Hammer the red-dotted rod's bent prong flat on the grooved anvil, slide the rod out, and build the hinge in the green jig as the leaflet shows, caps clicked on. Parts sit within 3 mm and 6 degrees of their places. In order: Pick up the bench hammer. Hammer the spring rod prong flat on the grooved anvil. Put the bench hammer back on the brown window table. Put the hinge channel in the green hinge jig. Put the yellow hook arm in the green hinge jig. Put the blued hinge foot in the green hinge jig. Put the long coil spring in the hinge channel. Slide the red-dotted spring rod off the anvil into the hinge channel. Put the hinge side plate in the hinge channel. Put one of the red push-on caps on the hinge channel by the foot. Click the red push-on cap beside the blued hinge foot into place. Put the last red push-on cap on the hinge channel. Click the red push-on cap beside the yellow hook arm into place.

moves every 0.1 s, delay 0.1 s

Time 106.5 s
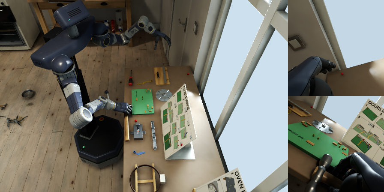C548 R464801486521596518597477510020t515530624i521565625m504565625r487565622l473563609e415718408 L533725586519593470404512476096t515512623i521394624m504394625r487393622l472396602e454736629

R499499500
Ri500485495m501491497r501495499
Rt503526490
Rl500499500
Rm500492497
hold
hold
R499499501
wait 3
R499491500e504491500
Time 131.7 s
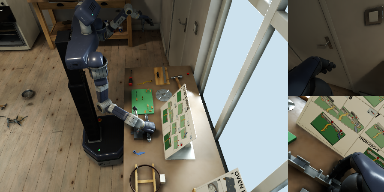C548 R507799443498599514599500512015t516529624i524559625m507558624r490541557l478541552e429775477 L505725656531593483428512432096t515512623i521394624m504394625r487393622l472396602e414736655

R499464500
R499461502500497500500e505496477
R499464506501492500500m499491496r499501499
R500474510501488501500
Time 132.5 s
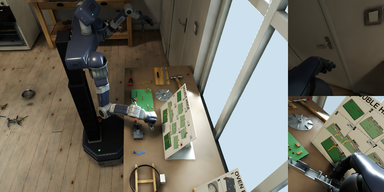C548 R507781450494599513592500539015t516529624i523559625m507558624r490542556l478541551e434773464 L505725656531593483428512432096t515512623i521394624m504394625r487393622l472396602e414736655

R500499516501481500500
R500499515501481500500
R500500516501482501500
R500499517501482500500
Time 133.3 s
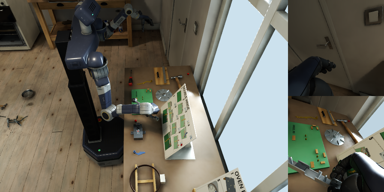C548 R507781466486599508553500585015t516529624i523559625m507558624r490542556l478541551e441768455 L505725656531593483428512432096t515512623i521394624m504394625r487393622l472396602e414736655

R500499516501482500500e505488477
R500500517501482500500e507486477
R500499517500482501500e509484477
R500499516500482501500e512482478
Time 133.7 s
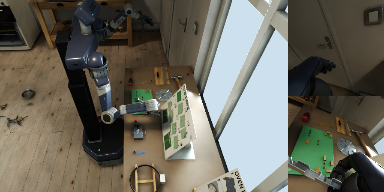C548 R507781474483598504527501596015t516529624i523559625m507558624r490542556l478541551e444762445 L505725656531593483428512432096t515512623i521394624m504394625r487393622l472396602e414736655

R500499517501482500500e514481479
R500499517501482500500e517480480
R500499516500482501500e520478481
R499499517500481501500e522476484
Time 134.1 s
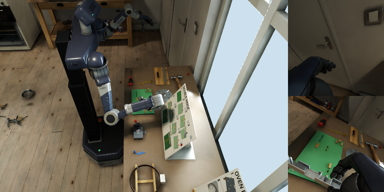C548 R508781480482598500503501600015t516529624i523559625m507558624r490542556l478541551e449756439 L505725656531593483428512432096t515512623i521394624m504394625r487393622l472396602e414736655

R499499517501482501500e523477489
R499499517501482501500e524482497
R500499517500482500500e526482499
R500499517500482500500e527482501
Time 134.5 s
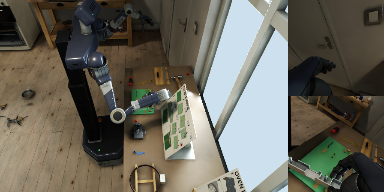C548 R508781488481598495474500597015t516529624i523559625m507558624r490542556l478541551e459747434 L505725656531593483428512432096t515512623i521394624m504394625r487393622l472396602e414736655

R500499516500482501500t500519494i499491496m499492497r500501500e527484506
R499499516500481501500e527482507
R499499517500481500500e527483509
R499499517500482500500e526484512
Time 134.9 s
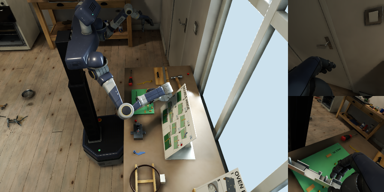C548 R508781495483598489448500585015t515529624i523559624m506558624r490543556l478541551e471739436 L505725656531593483428512432096t515512623i521394624m504394625r487393622l472396602e414736655

R499499517500482501500e526481513
R499499516500482501500e525484516
R499499516500482500500e523488519
R499499517499482500500e524484520
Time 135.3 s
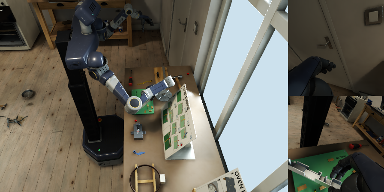C548 R508781502485598485426500568015t514529624i524559624m506558625r490543556l478541551e482732442 L505725656531593483428512432096t515512623i521394624m504394625r487393622l472396602e414736655

R499499517499482500500e523484522
R499499516500481500500e521484523
R499499516500481500500e521481525
R499499516499482500500e518486527
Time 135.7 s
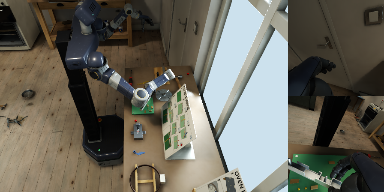C548 R508781511491598480408500540015t514529624i524559624m506558625r490543556l478541551e493723454 L505725656531593483428512432096t515512623i521394624m504394625r487393622l472396602e414736655

R499499516499482500500t503519494e517486529
R499500516499482500500e515484528
R499499516500482500500e513487529
R499501516500482501500e511487530
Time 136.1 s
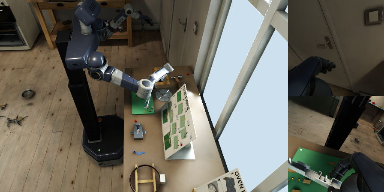C548 R508781517496597477401500517015t515529624i524559624m506558624r490543556l478541551e498718463 L505725656531593483428512432096t515512623i521394624m504394625r487393622l472396602e414736655

R499505514499483500500e509489530
R499514511499487500500e504501525
R499524506500493500500e501511519
R499528501500497500500e499514513
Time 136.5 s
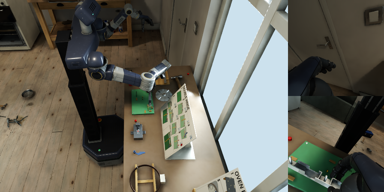C548 R508786523501597476400499495015t515529624i524559624m506558624r490543556l478541551e502715475 L505725657531593483428512432096t515512623i521394624m504394625r487393622l472396602e414736655

R499526499e498513509
R498518499
hold
R499500499
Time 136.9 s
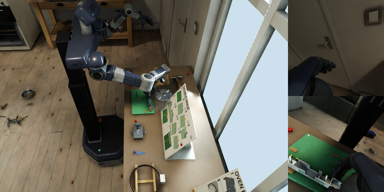C548 R508795523501597476400499493015t515529624i524559624m506558625r490543556l478541551e501720479 L505725656531593483428512432096t515512623i521394624m504394625r487393622l472396602e414736655

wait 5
R499499498
hold
hold
R498500499499499500500
R498500500497499500500
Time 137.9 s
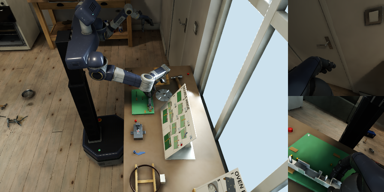C548 R508795523501597476400500493015t515529624i524559624m506558625r490543556l478541551e501721479 L505725657531593483428512432096t515512623i521394624m504394625r487393622l472396602e414736655

R498500500497499500500
R498500500497499500500
R498501500497499501500
R498501500497499501500
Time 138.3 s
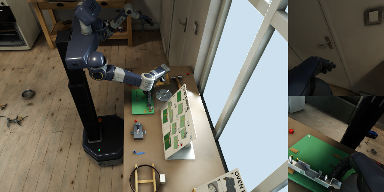C548 R508796524501596472400499492015t515529624i524559624m506558625r490543556l478541551e501721481 L505725656531593483428512432096t515512623i521394624m504394625r487393622l472396602e414736655

R498500499498499500500
hold
hold
R499498499499499500500
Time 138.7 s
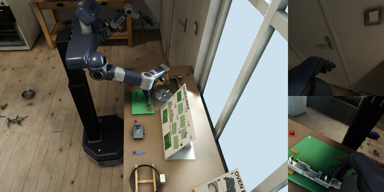C548 R507796524501595470400498491015t515529624i524559624m506558625r490543556l478541551e501721483 L505725657531593483428512432096t515512623i521394624m504394625r487393622l472396602e414736655

R499498500498499500500
R498498500497499501500
R498498499497499501500
R498499499497499501500
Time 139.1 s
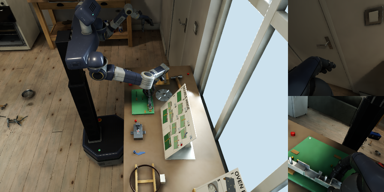C548 R507796524501594467401497489015t515529624i524559624m506558624r490543556l478541551e501721485 L505725656531593483428512432096t515512623i521394624m504394625r487393622l472396602e414736655

R499499499498499500500
R499499499499499500500
hold
hold
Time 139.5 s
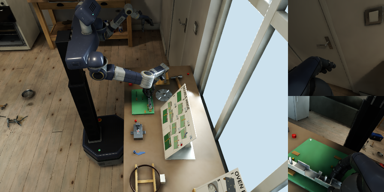C548 R507796524500593464401496488015t515529624i524559624m506558625r490543556l478541551e501721487 L505725656531593483428512432096t515512623i521394624m504394625r487393622l472396602e414736655

R499501499
R499504500
R499505500
R499505499
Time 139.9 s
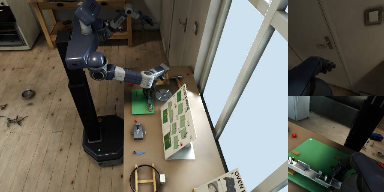C548 R507797524500593464401496488015t515529624i524559624m506558625r490543556l478541551e501722488 L505725656531593483428512432096t515512623i521394624m504394625r487393622l472396602e414736655

hold
hold
hold
R498500499
R497499499
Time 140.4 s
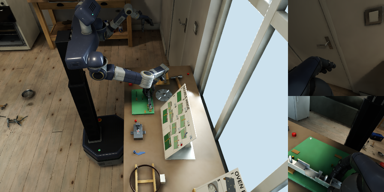C548 R507798524501593464401496488015t516529624i524559624m506558624r490543556l478541551e500723488 L505725657531593483428512432096t515512623i521394624m504394625r487393622l472396602e414736655

hold
hold
R498499498
R499499497
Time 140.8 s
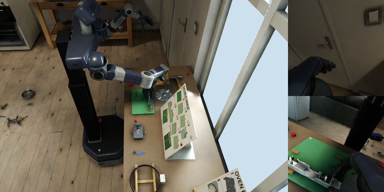C548 R507798524501593464401496488015t516528624i524559624m506558624r490543556l478541551e500723488 L505725656531593483428512432096t515512623i521394624m504394625r487393622l472396602e414736655

R500499498
R501499499
hold
R500499500
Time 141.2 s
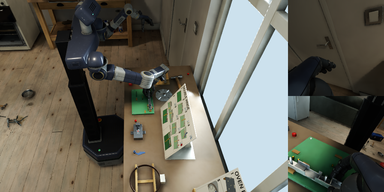C548 R507798524500593464401496488015t515529624i524559624m506558624r490543556l478541551e500723488 L505725656531593483428512432096t515512623i521394624m504394625r487393622l472396602e414736655

R499499501
R498499501
R498500499
hold
